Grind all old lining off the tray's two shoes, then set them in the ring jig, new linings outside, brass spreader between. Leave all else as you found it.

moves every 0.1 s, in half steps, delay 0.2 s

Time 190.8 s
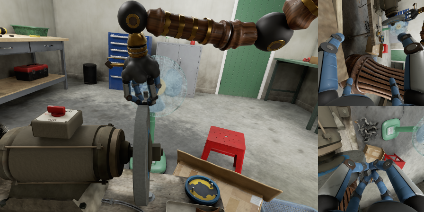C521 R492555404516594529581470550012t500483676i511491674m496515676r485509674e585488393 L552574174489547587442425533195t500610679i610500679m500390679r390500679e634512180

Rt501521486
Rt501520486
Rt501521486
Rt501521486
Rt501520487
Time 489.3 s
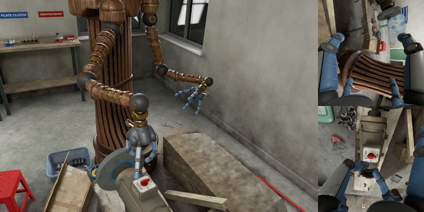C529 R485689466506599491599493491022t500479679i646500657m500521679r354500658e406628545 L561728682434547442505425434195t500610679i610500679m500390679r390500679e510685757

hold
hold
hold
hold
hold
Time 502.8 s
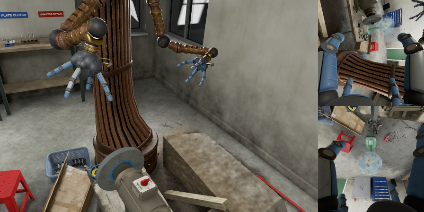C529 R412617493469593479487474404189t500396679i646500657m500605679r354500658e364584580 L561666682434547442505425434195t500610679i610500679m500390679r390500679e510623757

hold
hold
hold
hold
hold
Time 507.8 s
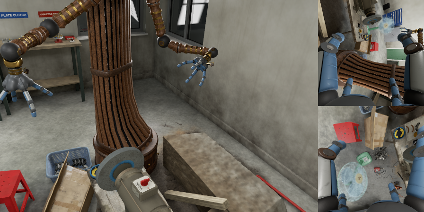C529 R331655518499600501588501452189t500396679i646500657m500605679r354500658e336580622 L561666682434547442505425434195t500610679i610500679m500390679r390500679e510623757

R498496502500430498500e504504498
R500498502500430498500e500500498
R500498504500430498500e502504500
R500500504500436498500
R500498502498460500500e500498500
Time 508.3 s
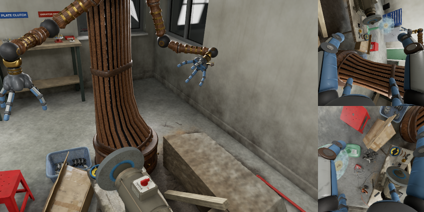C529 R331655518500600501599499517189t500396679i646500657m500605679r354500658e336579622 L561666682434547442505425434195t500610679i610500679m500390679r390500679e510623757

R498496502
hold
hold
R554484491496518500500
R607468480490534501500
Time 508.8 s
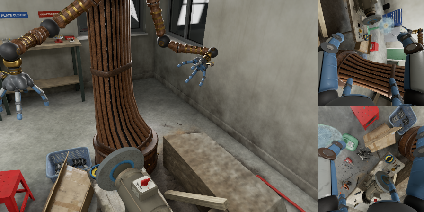C529 R331655518500600500594500534189t500396679i646500657m500605679r354500658e336579622 L561666682434547442505425434195t500610679i610500679m500390679r390500679e510623757

R633460475486540503500e536546494
R631458475486540501500e541548486
R631460475488540499500e545544476
R627462475488540499500e548540467
R629462475486540497500e552540463
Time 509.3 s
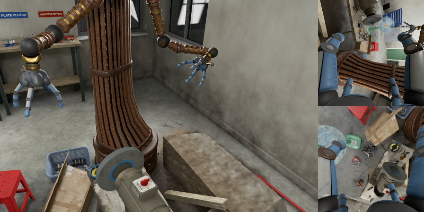C529 R360646512498599490600503503189t500396679i646500657m500605679r354500658e345590620 L561666682434547442505425434195t500610679i610500679m500390679r390500679e510623757

R629462475486540495500e556536459
R627462475486540495500e560534453
R627462475486538495500e563530449
R629460475486538495500e565526445
R629460475484538493500e567520442
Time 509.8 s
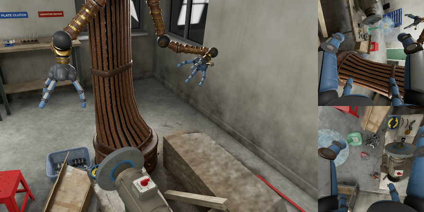C529 R398635503494597478592497461189t500396679i646500657m500605679r354500658e361600608 L561666682434547442505425434195t500610679i610500679m500390679r390500679e510623757

R627462477484538491500e569518442
R627462477484538491500e571512438
R627460475484538491500e575506436
R627462475481536489500
R627462477481536489500
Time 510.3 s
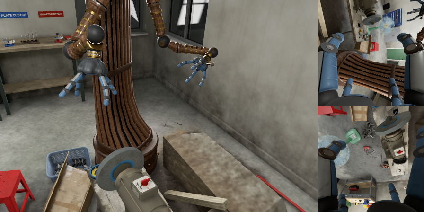C529 R430625496491594468574485434189t500396679i646500657m500605679r354500658e380603591 L561666682434547442505425434195t500610679i610500679m500390679r390500679e510623757

R617464480483534489500e554474429
R573476488490520493500e525474451
R522490497494506496500e503488482
R496496502e496500500
hold
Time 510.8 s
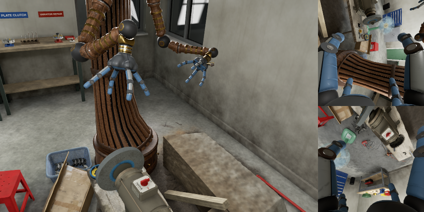C529 R457618490488591460551471419189t500396679i646500657m500605679r354500658e391599577 L562666682434547442505425434195t500610679i610500679m500390679r390500679e509623757

hold
hold
R500500502
R498500502
hold
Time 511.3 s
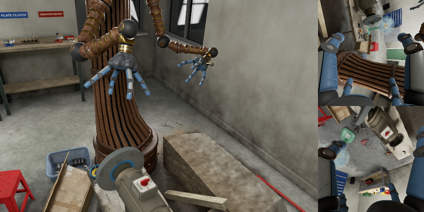C529 R457618490489590459552470420189t500396679i646500657m500605679r354500658e391599578 L561666682434547442505425434195t500610679i610500679m500390679r390500679e510623757

hold
hold
hold
R522504531510472507500
R545510560519446515500
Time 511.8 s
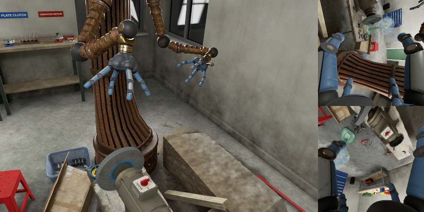C529 R457618491490591459554471421189t500396679i646500657m500605679r354500658e391599578 L561666682434547442505425434195t500610679i610500679m500390679r390500679e510623757

R554510571521436517500e474458463
R554512571521434517500e459432446
R550514572521432515500e472440453
R550514572523432511500
R554512571520432507500
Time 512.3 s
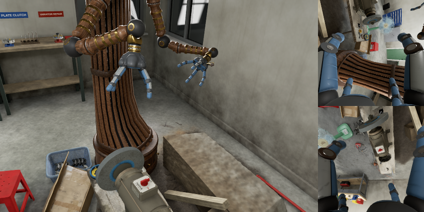C529 R470622508495595471591492459189t500396679i646500657m500605679r354500658e384588569 L561666682434547442505425434195t500610679i610500679m500390679r390500679e510623757

R556512573518432507500
R554514573518432505500
R552514571518432503500
R552514569516432499500
R552512569514430497500
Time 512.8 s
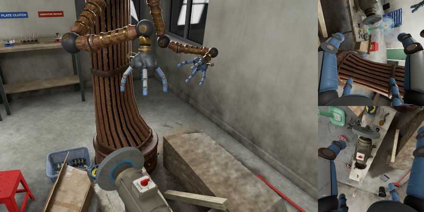C529 R485626527502599486598501521189t500396679i646500657m500605679r354500658e386582563 L561666682434547442505425434195t500610679i610500679m500390679r390500679e510623757

R552512571514430495500e527500489
R549512566512436495500e532514496
R530508543508460496500e524512501
R509500518
hold
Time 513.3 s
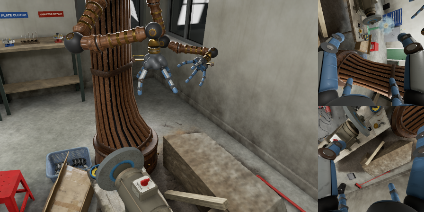C529 R498630543508600500570494571189t500396679i646500657m500605679r354500658e392582560 L561666682434547442505425434195t500610679i610500679m500390679r390500679e509623757

R498498502
L500498506502500498500
L509498522512498491500e503500516
L518498537523496483500e499500528
L522496547529496478500e500498532
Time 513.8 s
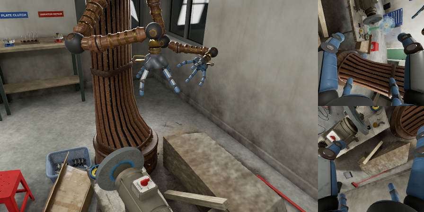C529 R498630543509600501570493571189t500396679i646500657m500605679r354500658e392583561 L562666684436551443503428431195t500610679i610500679m500390679r390500679e509623758

L523496555535496474500e502496534
L527496563541496470500e502494540
L532498568544496468500e506492544
L534498570548496465500e510490546
L534498570548496465500e512488547
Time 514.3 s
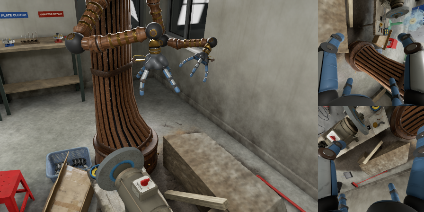C529 R498630543509600501570493571189t500396679i646500657m500605679r354500658e392583561 L570667699455582464492456410195t500610679i610500679m500390679r390500679e508623768

L532498570548494465500e523480563
L532500570546494466500e542466586
L532502570546496466500e546462580
L523502549533498476500e530476543
L507498520e515492511
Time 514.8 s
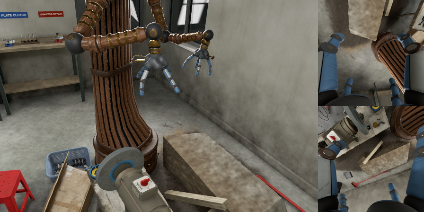C529 R498630544509600501570493571189t500396679i646500657m500605679r354500658e392583561 L582667721489599508491507401195t500610679i610500679m500390679r390500679e514616786

L500498504502500498500
L498498500500500500500
hold
L508500508498520500500
L525502517496546502500
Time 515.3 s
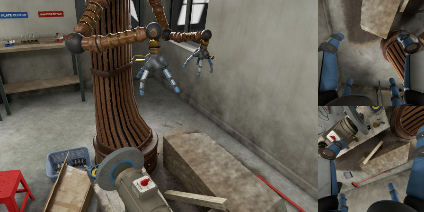C529 R498630543509600501570493571189t500396679i646500657m500605679r354500658e392583561 L582667722491599511489510401195t500610679i610500679m500390679r390500679e516615787

L533500524494560502500e549460548
L537500526494562502500e547454550
L537498526494562500500e544454546
L535498524494562500500e540456544
L533498524494562500500e538456540
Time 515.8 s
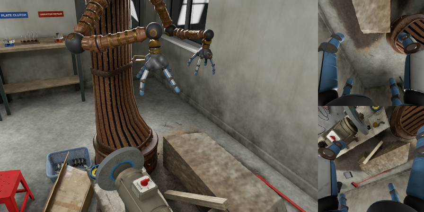C529 R498630544509600501570493571189t500396679i646500657m500605679r354500658e392583561 L592667728496599510437506422195t500610679i610500679m500390679r390500679e527605799

L533498522494562502500e536456536
L535500524494562502500e536454534
L535500524492562502500e534454532
L535498524492562500500e532454530
L535498524494562500500
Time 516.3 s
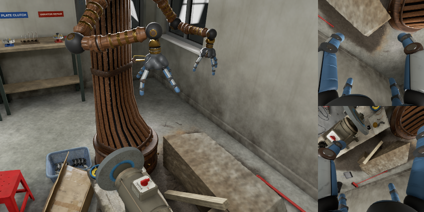C529 R498630543509600501570493571189t500396679i646500657m500605679r354500658e392583561 L601668733499600507406501465195t500610679i610500679m500390679r390500679e536593809

L535498524494562500500
L535498522494562502500
L535498524494562502500
L535498522494560500500e529456515
L523498517496542500500
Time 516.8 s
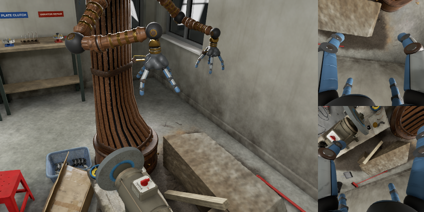C529 R498630544509600501570493571189t500396679i646500657m500605679r354500658e392583561 L611668739500600502403499524195t500610679i610500679m500390679r390500679e544581816

L508498508498518500500
hold
hold
hold
hold
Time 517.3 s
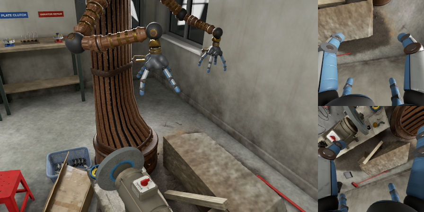C529 R498630544509600501570493571189t500396679i646500657m500605679r354500658e392583561 L615668741500600500410500543195t500610679i610500679m500390679r390500679e546577817

L475498473503478516500
L451498444504456534500
L442498431506450540500e534530430
L442498433506450540500e529528432
L443498435506450540500e517530435
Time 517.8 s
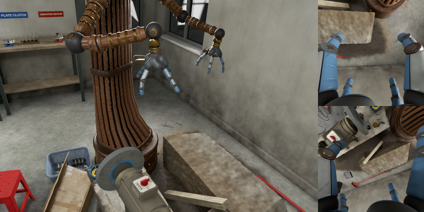C529 R498630544509600500570494571189t500396679i646500657m500605679r354500658e392583561 L606667731480598500404481518195t500610679i610500679m500390679r390500679e551581808

L441500435506450540500e509532439
L441500437504450540500e501536446
L441500437504450540500e491538450
L441500439504450540500e484538455
L441500439504450540500e476540461
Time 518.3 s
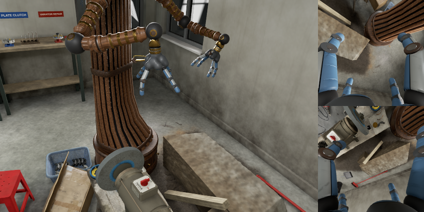C529 R498630544509600501570493571189t500396679i646500657m500605679r354500658e392583561 L589667713448584488420447472195t500610679i610500679m500390679r390500679e551591793

L441500437504450538500e466544468
L439500439504450538500e457548472
L439500439504450538500e447550477
L439502439504450540500e437552477
L439500441504450540500e425554478
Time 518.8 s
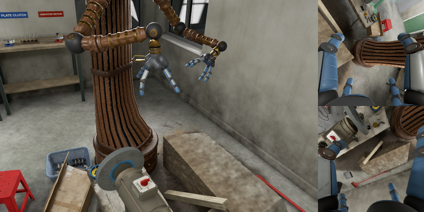C529 R498630543509600501570493571189t500396679i646500657m500605679r354500658e392583561 L571666692432561459472427438195t500610679i610500679m500390679r390500679e540603786

L441500445504454536500e417552480
L464500466501472522500
L487498489
L500500502
L500500504500500500500
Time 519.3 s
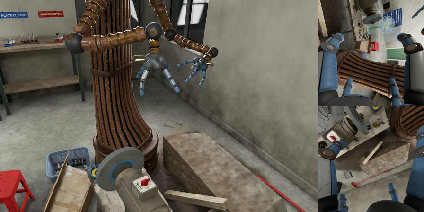C529 R498630543509600501570493571189t500396679i646500657m500605679r354500658e392583561 L561666682434547442505426433195t500610679i610500679m500390679r390500679e524614782

hold
hold
hold
L498500502
hold
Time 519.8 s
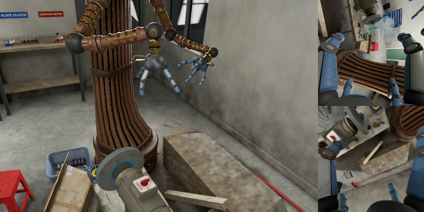C529 R498630543509600501570493571189t500396679i646500657m500605679r354500658e392583561 L561666682434547442505426433195t500610679i610500679m500390679r390500679e524614782

L498500502
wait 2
R481488475498528504500
R463478448499558510500
R457474438499570510500
R459476440497570510500
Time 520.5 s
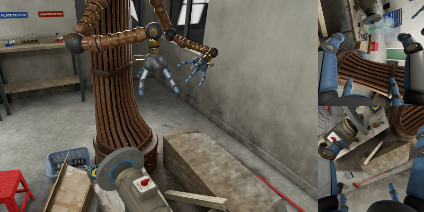C529 R494628538505600499584496554189t500396679i646500657m500605679r354500658e392583561 L561666682434547442505426433195t500610679i610500679m500390679r390500679e524614782

R459476440495568510500
R459476440492568508500e499472478
R457474438492568508500e495466476
R457474438490568507500
R459476440488568507500
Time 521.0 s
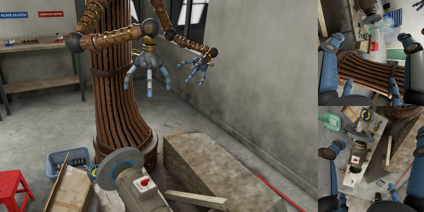C529 R484622522496600495600504498189t500396679i646500657m500605679r354500658e391578558 L561666682434547442505426433195t500610679i610500679m500390679r390500679e524614782

R459476442486568507500 L498500504
R459474440486566507500
R459474440484566505500e503474482
R459476440482566503500e495462476
R457476438480566503500e495462476
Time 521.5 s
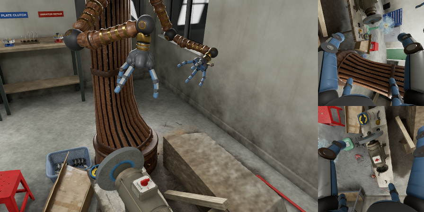C529 R472616504485598491578506437189t500396679i646500657m500605679r354500658e393575555 L561666682434547442505426433195t500610679i610500679m500390679r390500679e524614782

R457474440480566503500e501466480
R459474440478566501500e503468482
R459474440476564501500e503470482
R459476442476564501500e507476484
R459474440474564499500e511480485
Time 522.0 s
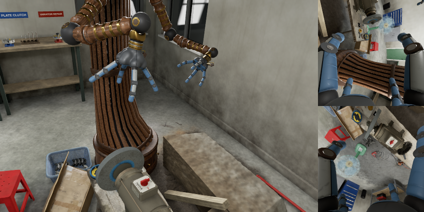C529 R461610486475596486524492403189t500396679i646500657m500605679r354500658e392566550 L561666682434547442505426433195t500610679i610500679m500390679r390500679e524614782

R463476446474558499500e511484487
R476484467484536499500e508488492
Re504496498
R498496504
hold
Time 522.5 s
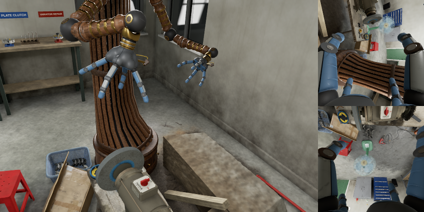C529 R452605473468593483478475406189t500396679i646500657m500605679r354500658e393563547 L561666682434547442505426433195t500610679i610500679m500390679r390500679e524614782

hold
hold
R498496502 L500496502
R498488502e504490498 L500490502e504490498
R498478504e504480498 L498480502e504478498
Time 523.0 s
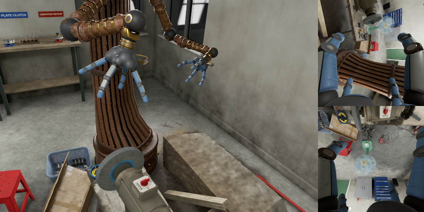C529 R452605473468593482479474406189t500396679i646500657m500605679r354500658e393563547 L561666682434547442505426433195t500610679i610500679m500390679r390500679e524614782

R500468504e506470498 L498470502e504468498
R498460504e506462498 L498462504e504462500
R498452504e506456496 L498454504e504458500
R498446504e506454496 L498448504e504458500
R500452504e506456496 L498454502e504458498
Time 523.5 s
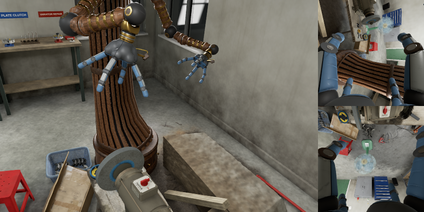C529 R452594473468593482479474406189t500396679i646500657m500605679r354500658e393554547 L561656682434547442505426433195t500610679i610500679m500390679r390500679e523606782

R500454504e506456498 L500456502e504458498
R498456502e506458498 L500456502e504458498
R498458502e506460498 L498460502e504458498
R498460504e504460498 L498460504e504458498
R498460504e504458498 L498460504e504458498
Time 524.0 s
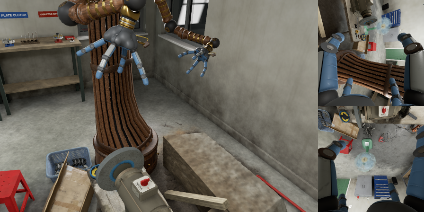C529 R452584473468593482479474406189t500396679i646500657m500605679r354500658e393543547 L561645682434548442505426433195t500610679i610500679m500390679r390500679e523595782

R498456504e506458498 L498458504e506458500
R498456504e506460498 L498460502e506458498
R500456504e506458498 L500458502e506458498
R500458504e506458498 L498460502e504458498
R498458504e506458498 L498458504e504458498
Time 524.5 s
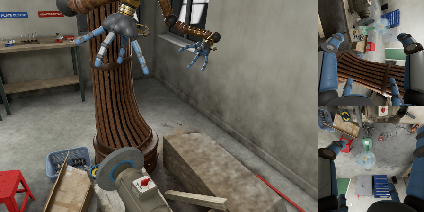C529 R452573473468593482479474406189t500396679i646500657m500605679r354500658e393532547 L561634682434547442505426433195t500610679i610500679m500390679r390500679e523583782

R498456504e506458498 L498458504e504458498
R498456504e506458498 L498458504e506458498
R498458504e506458498 L498460502e506458498
R498460504e506460498 L500460502e506458498
R498458504e506460498 L500460504e506458498
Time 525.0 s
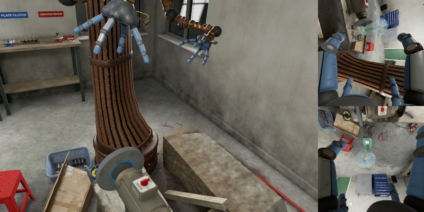C529 R452562473468593482479474406189t500396679i646500657m500605679r354500658e393520547 L561623682434547442505426433195t500610679i610500679m500390679r390500679e523572782

R500458504e506458498 L498460504e504458498
R500456504e506456498 L498458504e504458498
R498458504e506458498 L498460502e506458498
R498464504e506462500 L498466504e506458498
R498474504e506468502 L498474504e506462496
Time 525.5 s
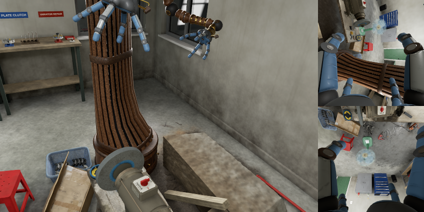C529 R452551473468593482479474406189t500396679i646500657m500605679r354500658e393509547 L561612682434547442505426433195t500610679i610500679m500390679r390500679e523561782

R498484504 L498484502e506476496
hold
hold
L500498504
hold
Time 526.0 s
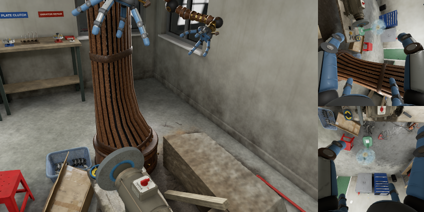C529 R452548473468593482479475406189t500396679i646500657m500605679r354500658e393505548 L561609682434547442505426433195t500610679i610500679m500390679r390500679e523556782

hold
R458508542494520494500e453510522
R418520580489540487500e402522551
R399524597489548483500e387530570
R399524599493548482500e400534579
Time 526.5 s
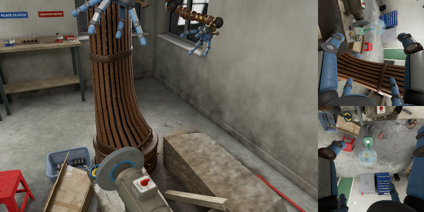C529 R444550481469593482464471411189t500396679i646500657m500605679r354500658e382508553 L562609682434547442505426433195t500610679i610500679m500390679r390500679e523556782

R401526597493550482500e410538587
R407530595495550484500e417542596
R409530595497550484500e425542604
R407528593497550486500e434544614
R407526593497548486500e446544619
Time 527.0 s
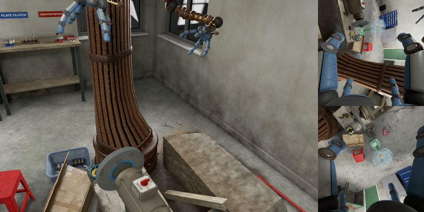C529 R418558506478597487425475439189t500396679i646500657m500605679r354500658e357519580 L561609682434547442505426433195t500610679i610500679m500390679r390500679e524556782

R409524591497546488500e458544620
R410524587499546488500e466538618
R414524585499546488500e454506613
R416524584499546490500e434466610
R414524585501546490500e424440610
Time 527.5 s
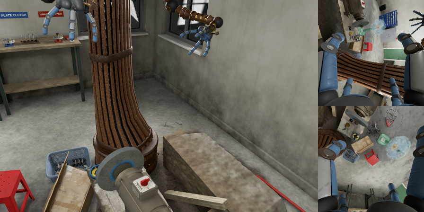C529 R395565529485599491404484478189t500396679i646500657m500605679r354500658e343528613 L561609682434547442505426433195t500610679i610500679m500390679r390500679e524556782

R410526589501546488500e448460623
R409526591501546488500e483496635
R409526591503548490500e507516636
R409526593503548490500e521518631
R407526593503550490500e527514629
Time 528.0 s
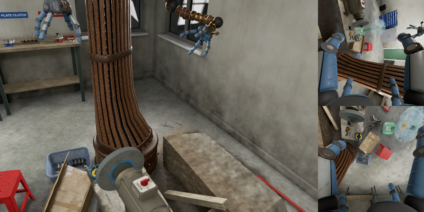C529 R369574555493600497404494526189t500396679i646500657m500605679r354500658e334522648 L561609682434547442505426433195t500610679i610500679m500390679r390500679e524556782

R407528593503550490500e534512618
R416524580506544492500e533508592
R450514547504524496500e518502547
R485504513502508500500
R500500498
